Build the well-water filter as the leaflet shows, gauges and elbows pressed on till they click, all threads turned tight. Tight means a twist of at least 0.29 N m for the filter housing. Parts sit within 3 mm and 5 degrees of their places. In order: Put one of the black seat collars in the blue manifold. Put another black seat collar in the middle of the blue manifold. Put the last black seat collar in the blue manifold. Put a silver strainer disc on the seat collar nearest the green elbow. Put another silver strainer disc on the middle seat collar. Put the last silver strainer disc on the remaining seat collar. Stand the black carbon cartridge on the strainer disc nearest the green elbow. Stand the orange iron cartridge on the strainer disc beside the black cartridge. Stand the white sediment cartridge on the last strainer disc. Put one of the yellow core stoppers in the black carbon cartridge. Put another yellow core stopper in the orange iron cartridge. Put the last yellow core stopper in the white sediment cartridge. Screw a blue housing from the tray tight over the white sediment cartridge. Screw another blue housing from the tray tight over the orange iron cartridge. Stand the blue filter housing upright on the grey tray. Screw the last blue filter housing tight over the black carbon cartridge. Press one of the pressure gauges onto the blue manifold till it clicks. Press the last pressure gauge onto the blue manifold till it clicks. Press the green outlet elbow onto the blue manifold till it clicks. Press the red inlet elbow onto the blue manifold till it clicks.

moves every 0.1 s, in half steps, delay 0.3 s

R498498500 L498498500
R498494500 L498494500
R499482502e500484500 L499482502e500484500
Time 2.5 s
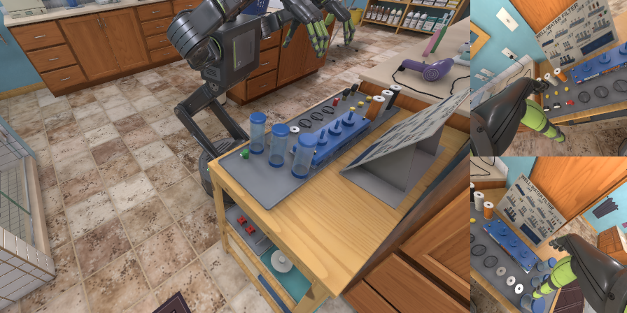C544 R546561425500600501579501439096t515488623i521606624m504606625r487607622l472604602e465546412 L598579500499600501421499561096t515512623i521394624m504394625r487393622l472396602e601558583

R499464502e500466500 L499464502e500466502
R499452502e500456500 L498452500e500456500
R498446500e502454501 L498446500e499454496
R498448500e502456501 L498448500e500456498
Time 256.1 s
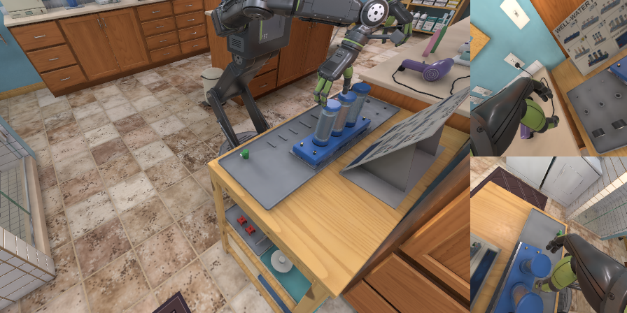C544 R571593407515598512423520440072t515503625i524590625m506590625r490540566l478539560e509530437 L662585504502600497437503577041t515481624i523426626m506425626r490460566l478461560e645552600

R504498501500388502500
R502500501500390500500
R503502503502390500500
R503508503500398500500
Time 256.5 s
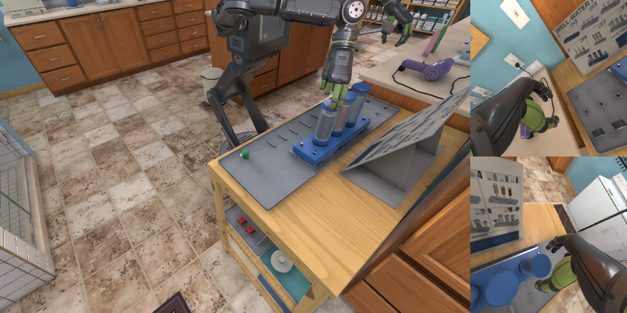C544 R572593407501598519495519402072t515503625i524590625m506590625r490540566l478539560e496531433 L662585504502600497437503577041t515481624i523426626m506425626r490460566l478461560e645552600

R503516503500410500500
R501526504500430500500
R499532502500450500500
R497528503500474500500
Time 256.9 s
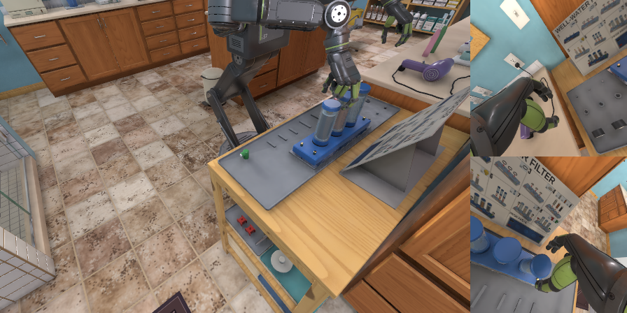C544 R573595408486598513573519434072t515503625i524590625m506590625r490540566l478539560e487538430 L662585504502600497437503577041t515481624i523426626m506425626r490460566l478461560e645552600

R496518501
R498506500
R498500500502500500500
hold
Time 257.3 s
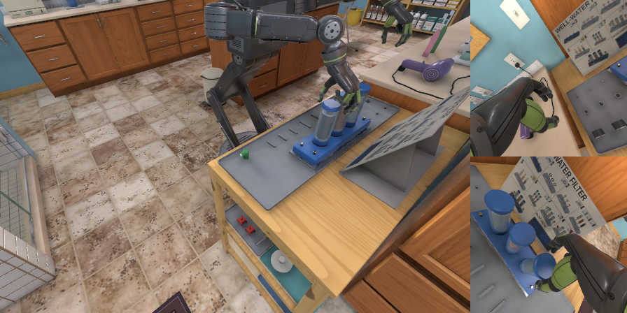C544 R573601408483598509586519453072t515503625i524590625m506590625r490540566l478539560e486543428 L662585504502600497437503577041t515481624i523426626m506425626r490460566l478461560e645552600

hold
Rt500505500i500494500m500494501
R498500500500502500500t500511500i500488500m500488501
Rt500511500i500488500m500488500
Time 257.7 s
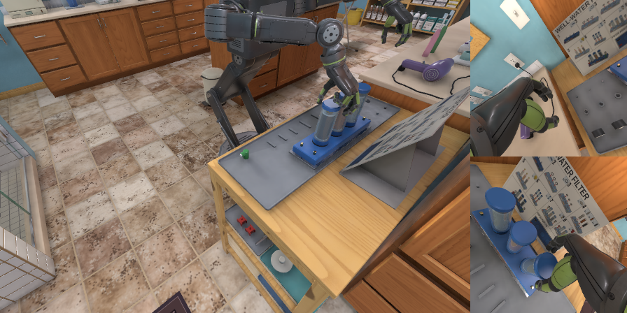C544 R573601408483598510586519453072t515503625i524590625m506590625r490540566l478539560e486543428 L662585504502600497437503577041t515481624i523426626m506425626r490460566l478461560e645552600

Rt500499500i500501500m500500499
Rt501504500i499502500m500502499r500500499l500500499
R500498500500504500500t501513499i499498499m500498499r500500497l501500497
R498498500500514500500t501523497i499491499m500492498
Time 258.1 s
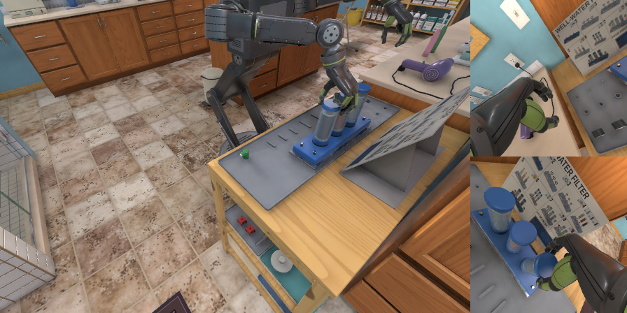C544 R573601408483598510586519452056t515508625i524579625m506579625r490540566l478539560e486543428 L662584504502600497437503577041t515481624i523426626m506425626r490460566l478461560e645552600

R498496500498526499500m500493499r500500497l501501497e503484503
R500496498498544499500t503525496i499488499m500490499r500500497l501501497
R499496496500562498500
R497496495500578498500m500490498r500500497l500500498
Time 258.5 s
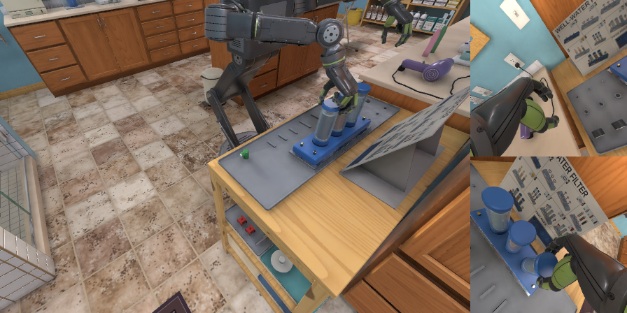C544 R572601408484598511580519443051t514512624i523578625m506578624r490540563l479539557e486541429 L661584504502600497437503577041t515481624i523426626m506425626r490460566l478461560e645552599

R495496497500590500500t503525496l500500498
R495496497500594500500r500501497l500500498e548474513
R495496497500596498500t504526496l500501498
R493496498500596498500
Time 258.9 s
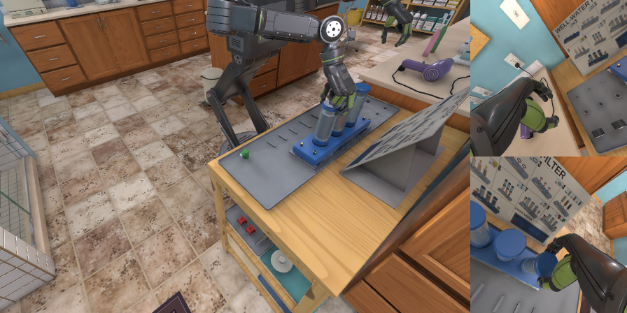C544 R572601408492598517546519413051t514511624i523577625m506577625r490540560l479540554e491538430 L662585504502600497437503577041t515481624i523426626m506425626r490460566l478461560e645552599

R493496498500594500500
R494496499500588500500t505526496r500501499l500501499
R494494499500582498500
R494494501500570498500
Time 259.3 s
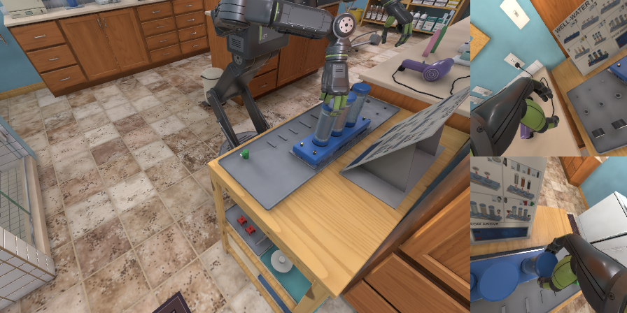C544 R572601408505598519478520405051t513511624i523577625m506577625r490541557l478541552e502535433 L662585504502600497437503577041t515481624i523426626m506425626r490460566l478461560e645552599

R496494501500560500500t506526496r499502499
R496494501500552500500
R494494501500544498500
R494494501500538498500t509525496
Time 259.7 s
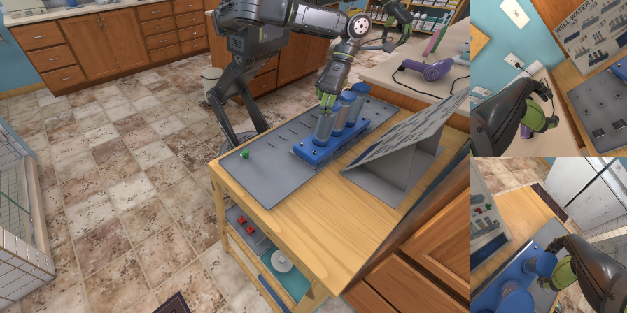C544 R572602408514598514430520432051t513511624i523577625m506577625r490542556l478541551e510536435 L662585504502600497437503577041t515481624i523426626m506425626r490460566l478461560e645552599

R494494501500532500500t512525496m498489497
R494494501502524500500
R496494501501518498500t516525496
hold
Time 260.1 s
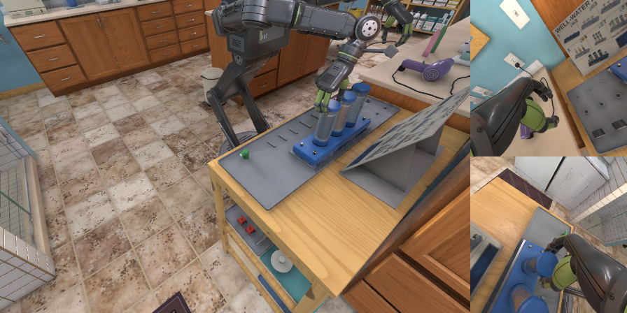C544 R572602408517598508412519456050t508512624i524577625m507578625r490543556l478542551e514537436 L662585504502600497437503577041t515481624i523426626m506425626r490460566l478461560e645552600

Rt518525496i497489498
hold
hold
R496496499502508500500t510513499i498494499m500494499
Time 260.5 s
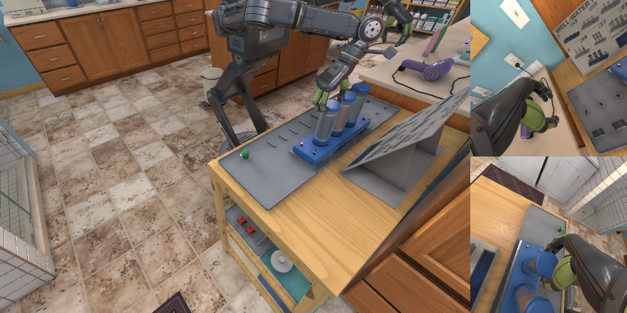C544 R571602408518598507409519463050t508512624i525577625m506578625r490543556l478542551e515538436 L662585504502600497437503577041t515481624i523426626m506425626r490460566l478461560e645552600

Rt499500500i500499500m501500500
R495494497501506498500t500498500i500502500m500503500
Rt501496500i500504500m500505500
R498494499t504491500i500513500m500510500r500499502l500499501
R498490500t507489500i499513500m500510500r501497503l501497503
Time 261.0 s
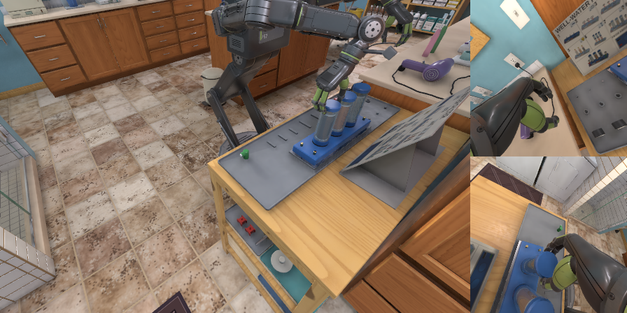C544 R571601408518598506408519466053t506510624i525578626m506579625r490543556l478542551e515538436 L662585504502600497437503577041t515481624i523426626m506425626r490460566l478461560e645552600

R497472503t506494501i499508500r500499505l501498505
R500454508500498500500t504499501r500499503
R515454529499484502500t502502501m500501501r500501504l500500502
R532464556499466504500t501502500r500501503l500500502e522470521
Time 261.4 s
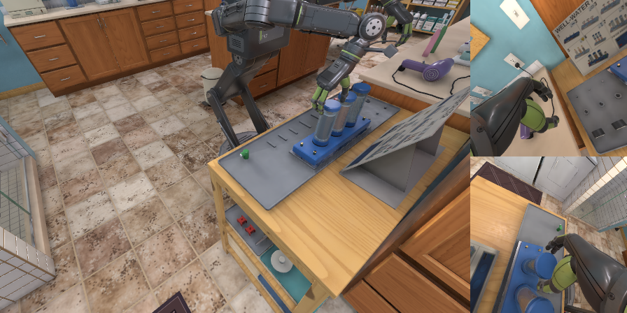C544 R571597408518598507408519467076t514500624i524591626m506590625r490541560l479539555e515537436 L662585504502600497437503577041t515481624i523426626m506425626r490460566l478461560e645552600

R546482577497454505500r500501503
R552496586495450505500r500500502l501500502
R555500589495448505500
R555502589497446505500r500499501l500500502
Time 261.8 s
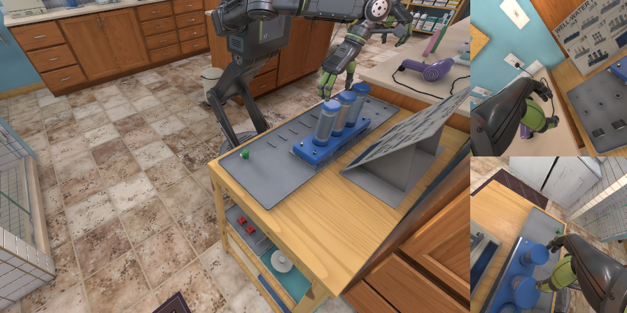C544 R578591419514599509417517447074t515502625i524591626m506591626r490542563l478539557e518531440 L662585504502600497437503577041t515481624i523426626m506425626r490460566l478461560e645552600

R553504588495446505500
R553504588495448503500r500499501l500500501
R555508587495448503500r500499501
R553514588495448503500
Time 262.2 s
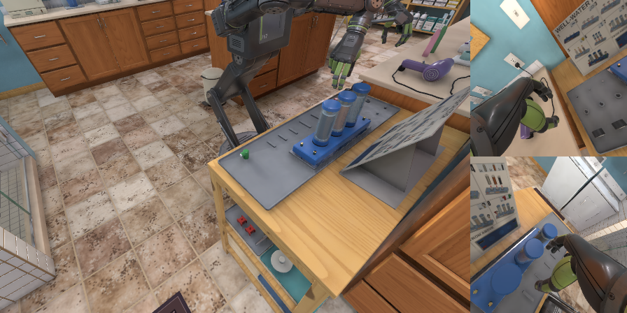C544 R591592439506599509445511417074t515502625i524591626m506591626r490541565l478539559e527528447 L662585504502600497437503577041t515481624i523426626m506425626r490460566l478461560e645552599

R550530585496450501500
R546544579496452499500e541548515
R544554578496454499500e541574506
R543556576495456497500e542586510
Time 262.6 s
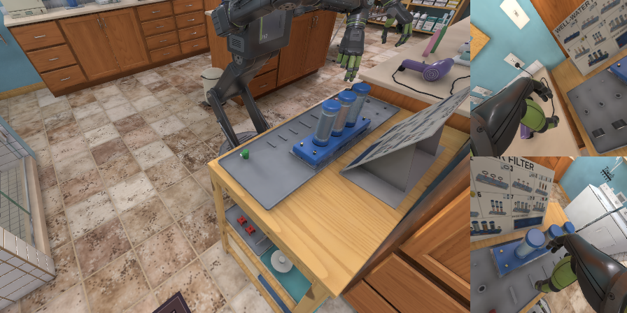C544 R604597460501600506486506401074t515502625i524591626m506591626r490540566l479539560e537529454 L662585504502600497437503577041t515481624i523426626m506425626r490460566l478461560e645552599

R543556576495456497500e539586517
R543556576495456497500e540586527
R543556576495456497500e534590531
R543556576495456497500e529580536 Le500500500
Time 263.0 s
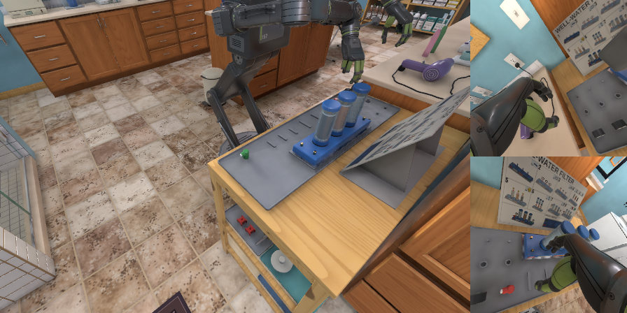C544 R615609477500600503521503402074t515502625i524591626m506591626r490540566l479539560e546547457 L662585504502600497437503577041t515481624i523426626m506425626r490460566l478461560e645552599

R542552572493458498500e527568543
R537548565493460498500e520564540
R529536551498470499500e512552532
R518526533498480499500
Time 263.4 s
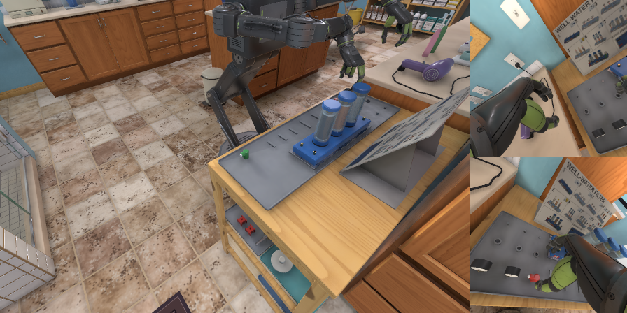C544 R624620491501600499548499412074t515502625i524591626m506591626r490540566l479539560e552564465 L662585504502600497437503577041t515481624i523426626m506425626r490460566l478461560e645552599

R506514515500490498500
R499502504
hold
R498498499500500500500
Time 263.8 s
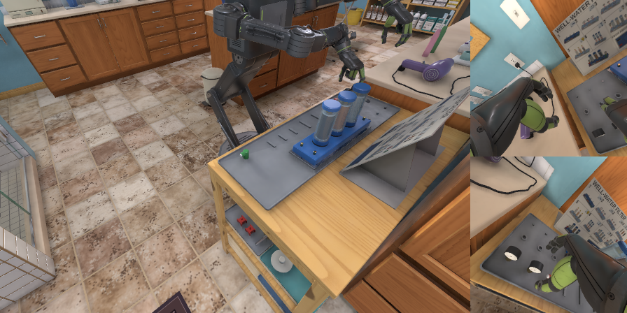C544 R629627499502600498562497422074t515502625i524591626m506591626r490540566l479539560e554571470 L662585504502600497437503577041t515481624i523426626m506425626r490460566l478461560e645552599

hold
hold
hold
R500516498t500511500i500489500m500488500e499522506
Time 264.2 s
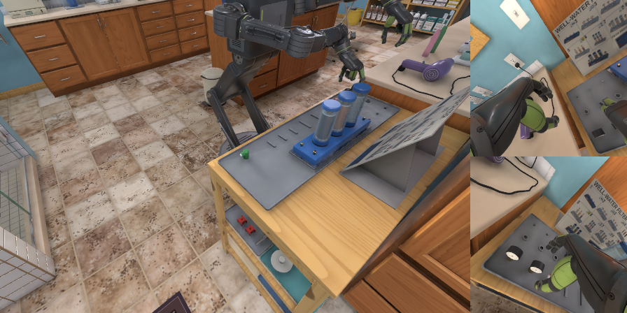C544 R629627499502600498562497422074t515502625i524591626m506591626r490540566l479539560e554571470 L662585504502600497437503577041t515481624i523426626m506425626r490460566l478461560e645552599

R501536496e496544509
R499542494t500510500i500490500m500488500e496540509
R499538496t500510500i500488500m500487500
R500528498t500509500i500487500m500487500
R498516500t500509500i500486500m500487500
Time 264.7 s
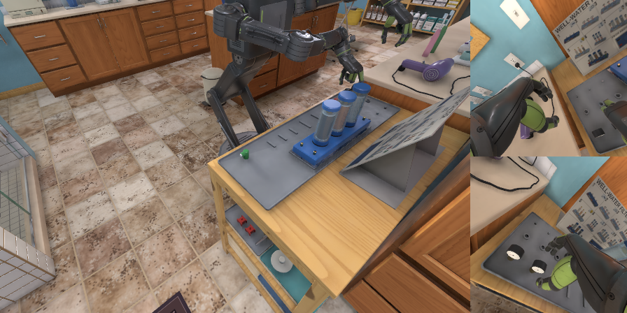C544 R629634498502600498562497422052t515512625i524580626m506579626r490540566l479539560e553578471 L662585504502600497437503577041t515481624i523426626m506425626r490460566l478461560e645552599

Rt500510500i500493500m500494500
R496500499t500511499i500493499m500495499
Rt500502499i499496499m500497499
Rt501506498i499493498m500493498r500500498l500500499
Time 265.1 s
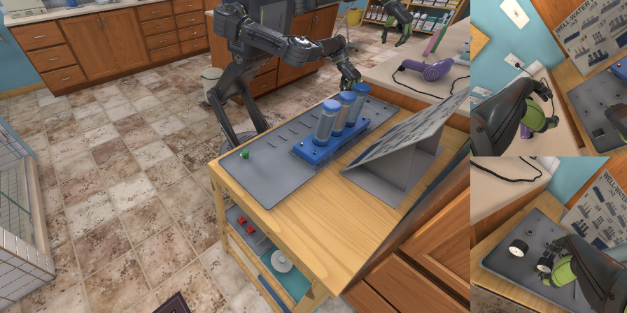C544 R629638498502600498562497422028t515522625i524566626m506564626r490540566l479539560e553580471 L662585504502600497437503577041t515481624i523426626m506425626r490460566l478461560e645552599

R498496500t501512496i499491498m500492497r500500497l501500497
Rt502517495i499490497m500490496r500500497
Rr500500497l501501497
Rt501517495i498491497r500500497
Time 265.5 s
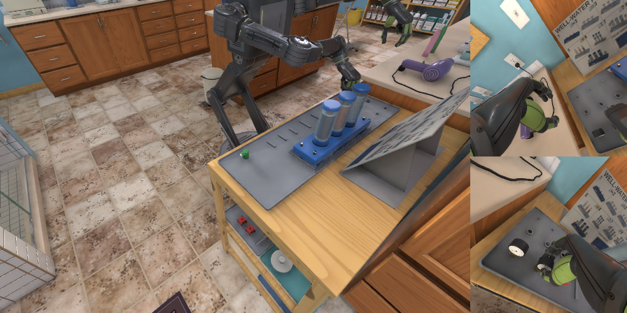C544 R629638498502600498562497421014t515530623i524559625m506559624r490540564l479539558e553580471 L662585504502600497437503577041t515481624i523426626m506425626r490460566l478461560e645552599

Rr500500497l500500498
Rm499492497r500500497l500500498
R498496499t502515496i499493498m499493498l500500498
Rt502513496r500501497l500501498
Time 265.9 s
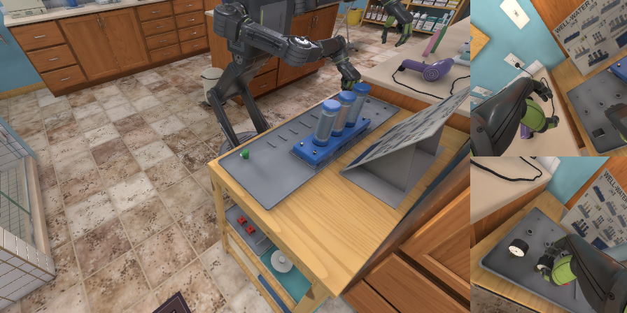C544 R629638498502600498562497421013t515530624i524558625m507558624r490540561l479540555e553580471 L662585504502600497437503577041t515481624i523426626m506425626r490460566l478461560e645552599

Rt501512497i499494498m500494498l500501498
Rt501510497i499495498
R496484499t501515495i498492497m500493496r499501499l500501499
R493462496t501518494m499492496
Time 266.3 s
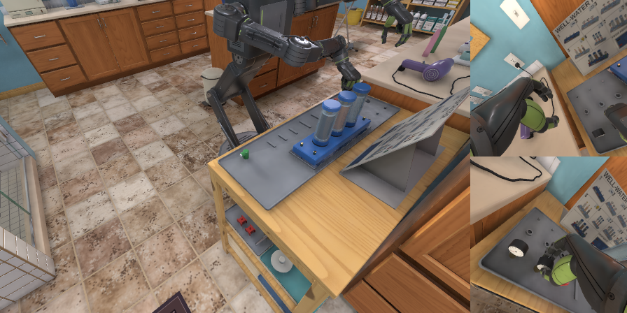C544 R629638498502600498562497422013t515530624i524558625m506558625r490541557l479540552e553580471 L662585504502600497437503577041t515481624i523426626m506425626r490460566l478461560e645552599

R483444482t502519494i498490497m499490496r500502499
R465436457
R452434438e463472433
R447438429e454476431
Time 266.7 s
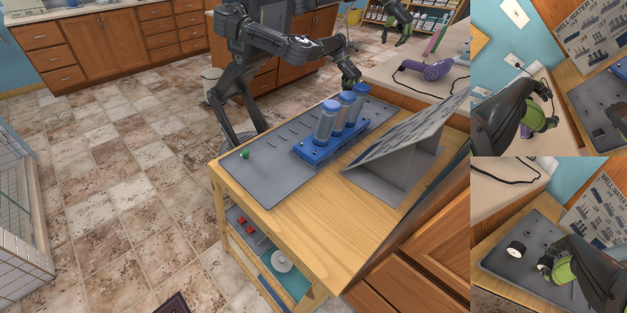C544 R628633497502600498562497422013t515530624i523558625m506558625r490542556l478541551e552576468 L662585504502600497437503577041t515481624i523426626m506425626r490460566l478461560e645552599

R444442425e448472432
R444442425e445470437
R445442427e440470441 L493510504
R445442427e437468445 L485532508
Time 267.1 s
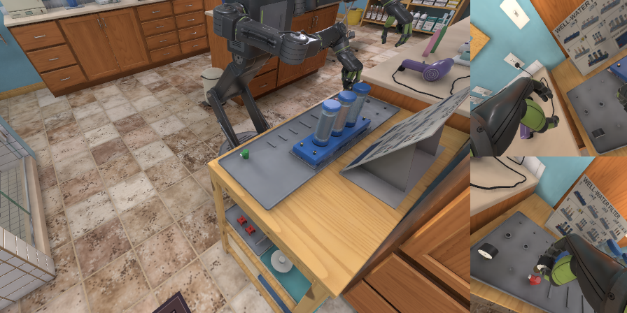C544 R619619483503600498562496422013t516529624i523557625m506557625r490543556l478541551e542569452 L662585504502600497437503577041t515481624i523426626m506425626r490460566l478461560e645552599

R445442427500500502500e437472454 L474556511
R444442425 L464578513500502500500
R444442425 L460590514
R445446427 L457600519
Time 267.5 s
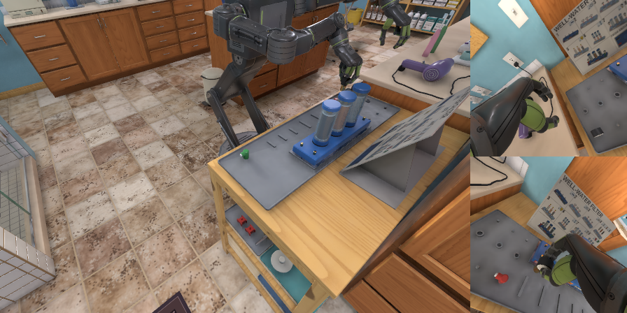C544 R605605464503600497562496422013t516529624i523557625m506557625r490543556l478541551e527563439 L659592505502600498437503577041t515481624i523426626m506425626r490460566l478461560e644554602

R445442427 L457594519
R444440425 L461590516500502500500
R444448423 L466576513
R441460420 L474556511
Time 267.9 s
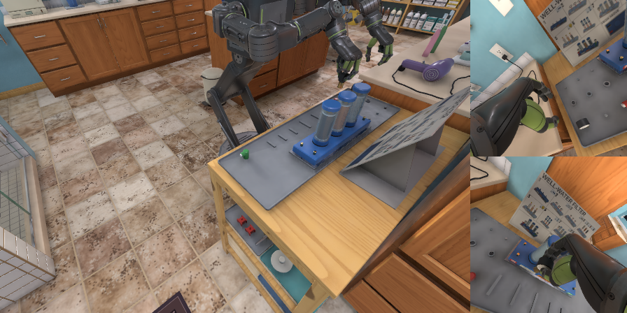C544 R595594449503600497562496422013t516529624i523557625m506557625r490543556l478541551e511557431 L652611509502600498437503578041t515481624i523426626m506425626r490460566l478461560e643559605

R438476414 L483532506
R437488413500502500500t501520494e424512492
R435496413 L496500501
R435498413
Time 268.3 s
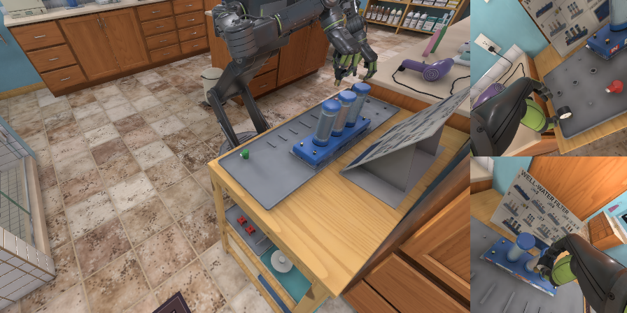C544 R582585432502600497562496422013t516529624i523557625m506557625r490543556l478541551e493554427 L645626511502600498438503578041t515481624i523426626m506425626r490460566l478461560e643563606

R437496413500500500500
R438502414
R444524425
R457558443
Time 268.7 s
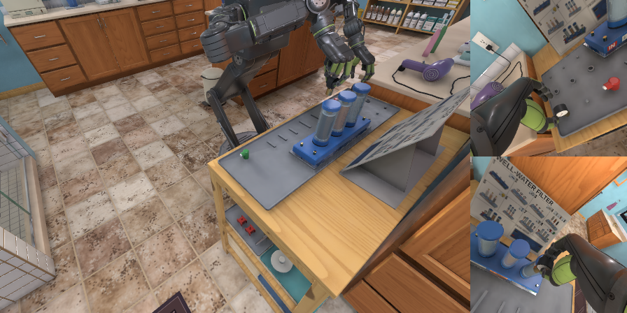C544 R568584412502600497562496421013t515530624i523558625m506557625r490543556l478541551e477556427 L645627511502600498438503578041t515481624i523426626m506425626r490460566l478461560e643564606

R472586462
R482598476
R485600481
R485596483
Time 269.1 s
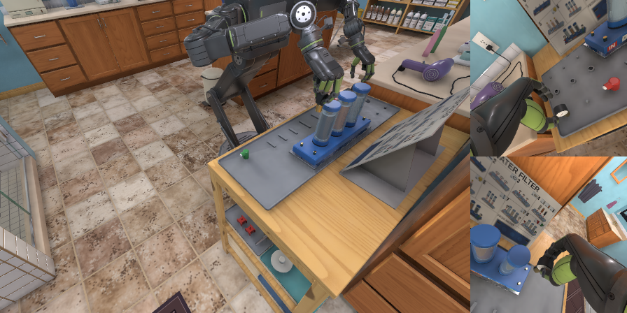C544 R558593397502600497562497421013t515530624i523558625m506557625r490543556l478541551e468562429 L645627511502600498438503578041t515481624i523426626m506425626r490460566l478461560e643564606

R486580485
R489558490
R495534495
hold
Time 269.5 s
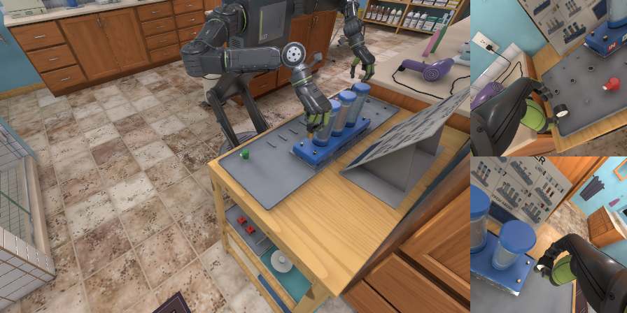C544 R555615393502600497562497421013t515530624i523558625m506557625r490543556l478541551e464570430 L645627511502600498438503578041t515481624i523426626m506425626r490460566l478461560e643564606

hold
hold
hold
hold
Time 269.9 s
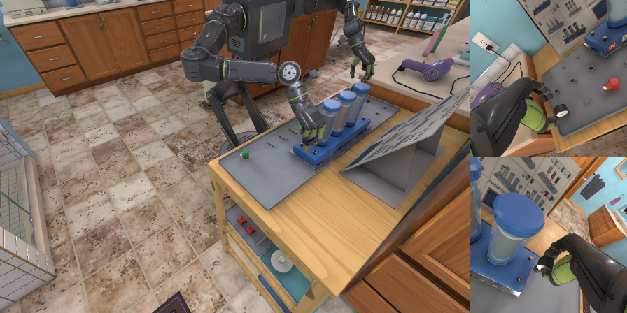C544 R554622391502600497562497421013t515530624i523558625m506557625r490543556l478541551e464571430 L645627511502600498438503578041t515481624i523426626m506425626r490460566l478461560e643564606

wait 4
R500498502 L500498502
hold
L500500502
hold
R499498502t500519494
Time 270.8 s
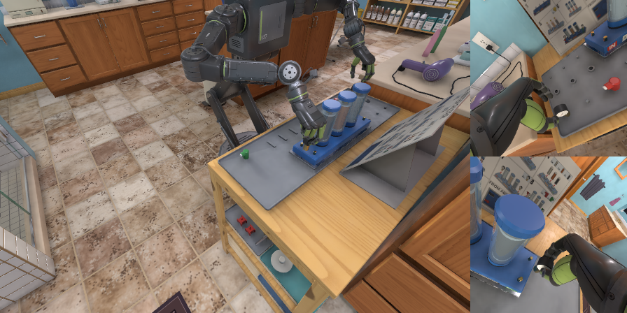C544 R554622391502600497562497421013t515530624i523558625m506557625r490543556l478541551e464571430 L645627511502600498438503578041t515481624i523426626m506425626r490460566l478461560e643564606

R500498502 L498500500t500495500i500505500m500506499
R515498501499498496500 L498518499
R531498501499496494500 L499536496i500506500m500506500e505506488
R535498500499496494500 L500542498499502502500t500496500i500506500m500505500e503508487
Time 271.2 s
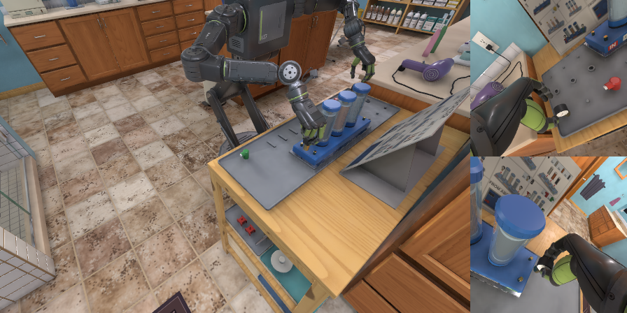C544 R554622392502600497562497421013t515530624i523557625m506557625r490543556l478541551e464572430 L645627511502600498438503578038t515480624i523427626m506427626r490460566l478461560e643564606

R531500501 L500540500i500506500m500505500e503506487
R515504502 L496530501t499496500i500506500m500505500e502510491
R502506501500500498500 L498514500t499496500i500506500m500505500e501510494
R498512500 L499506502t500496500i500506500m500505500e501502494
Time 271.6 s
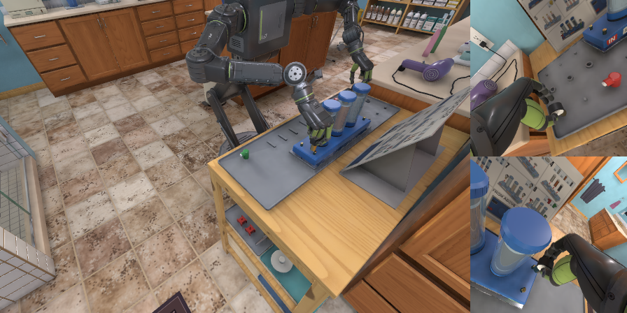C544 R562622391505600497563494423013t515530624i523557625m506557626r490543556l478541551e469573429 L645637511501600497439503579024t516474624i523436626m506435625r490460566l478461560e643565603

R498516500 Lt500496500i500506500m500505500e501498496
R499510502 Lt501500500i500501500m500505500
L498498500t500498499i500503499m500501499
Lt501490497i499506498m500503498r500500499l501500499
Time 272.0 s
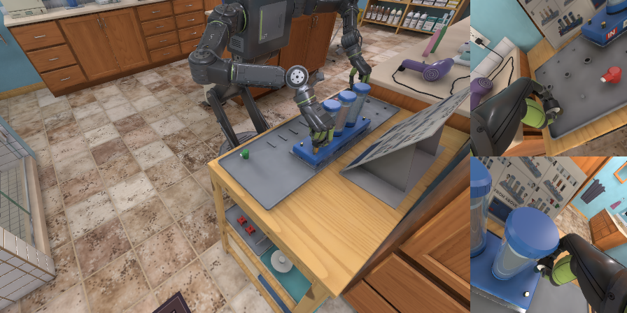C544 R562625391506600496563493423013t515530624i523557625m506557625r490543556l478541551e470574429 L645639511501600497438503579016t515471625i524441626m506440626r490460566l478461560e644566603

Lt501482495i498509497m499506497r500500497l501500497
Rt502522492i498489495m499488494 Lt502478493i498511496m499509496
R498504500t503526490i498487495m499487493 Lr500500497l501500497
R498510500t503527490 Lr500500497
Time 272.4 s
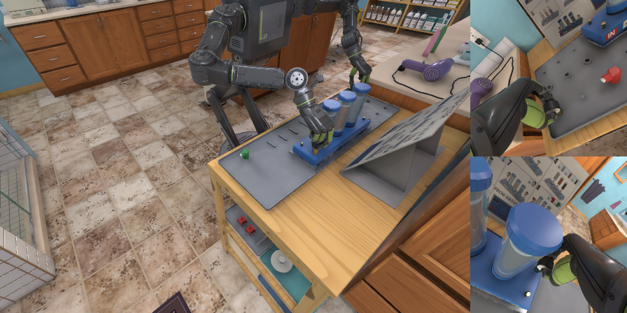C544 R562626391506600496563493423013t514530624i523557625m506557625r490543556l478541551e470574429 L645639511501600497438503579014t515470624i524442626m506441625r490460564l479461558e644566603

R500516502i498487495m500487493 Ll500500498
R500516502 Lr500500497l500500498
R499522502
R499528502 Lr500499497l500499498
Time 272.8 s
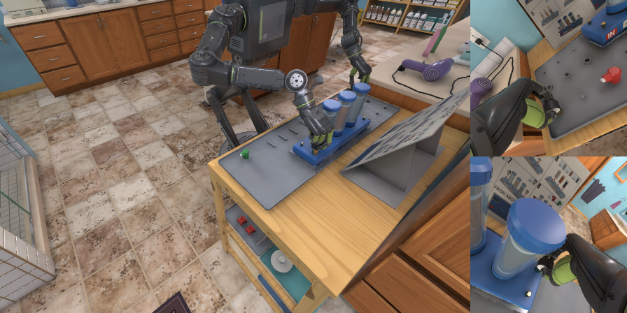C544 R562627391507600496563493423012t515530624i524557625m506557625r490543556l478541551e470575430 L645639511501600497439503579013t514469624i524442626m506441625r490460561l479461555e644566603

R497528503
hold
Lr499499499l500499498
hold
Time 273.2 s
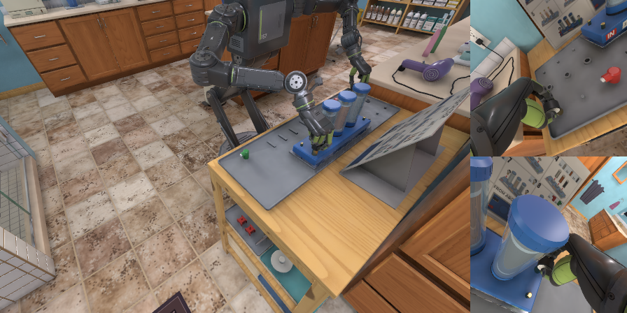C544 R562628391507600495563492423012t515530624i524557625m507557625r490543556l478541551e470575430 L645638511501600497439503579013t514469624i524442626m506441625r490459557l479459552e644566603

R499524502 L500496498
R497514503t503524492i498488496m499488495 L498478492t503480494r500498499
R497504503t503522492m499489495 L495460481
R497494503t502521493i498489496 L485462448
R499488504t502520493 L476472417
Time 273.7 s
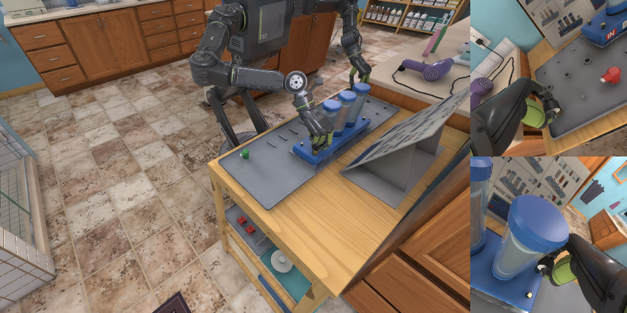C544 R562628391507600496563493423012t515530624i524557626m507557625r490543556l478541551e470575430 L645635510501600497438503579013t515469624i524442626m506441625r490458556l478459551e644566603

R499488504 L472476404
Rt502520494m499489495 L470476404
Rt502519494 L470476404500500498500
R499488504 L470476404e497496389
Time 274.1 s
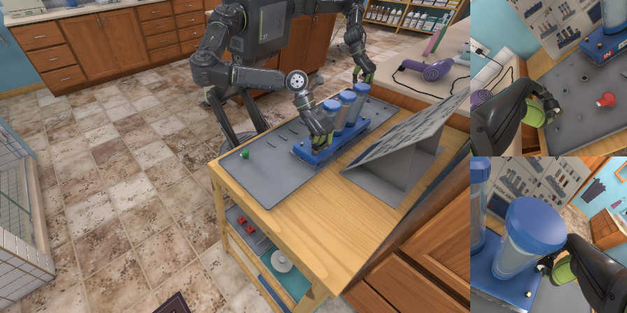C544 R562627391506600497563494423012t515530624i524557626m506558625r490543556l478541551e470575429 L640630491501600498439503579013t515469624i524442626m506441625r490457556l478459551e648566587

L470476402e490492391
L472476404e482496395
L473478408e478494404
L473478416
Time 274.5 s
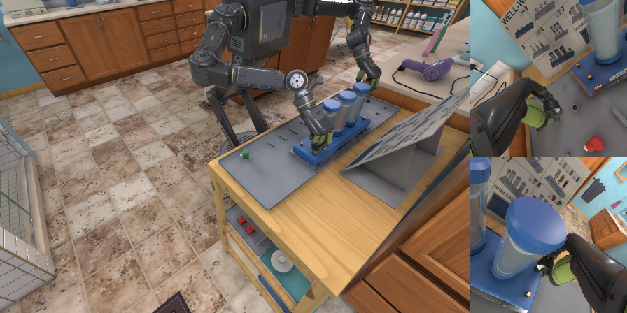C544 R562627391506600497563494423013t515530624i524558626m506558626r490543556l478541551e470574430 L634625469502600498439503579013t515469624i524442626m506441625r490457556l478459551e648566563

L480480435
L488486458
L494494483i497512495
L498496499
